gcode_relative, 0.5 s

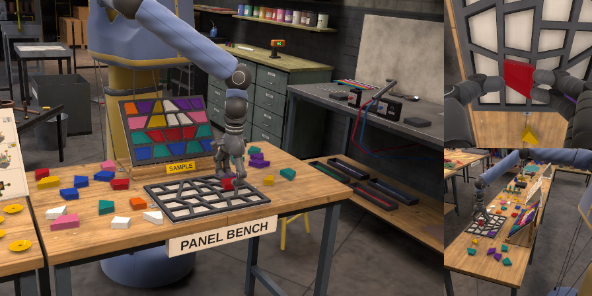R 907 -278 61, -2 0 -100, -96 26 2, 39, tips 0 -31 159, 15 30 160, -15 30 161. Base. Camera 1917 -1292 693, -68 65 -34, 68 73 6

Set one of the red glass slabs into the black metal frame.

G91 G1 X1.7 Y-2.8 Z-2.4 A0.3 B-0.1 C1.2 S23.9
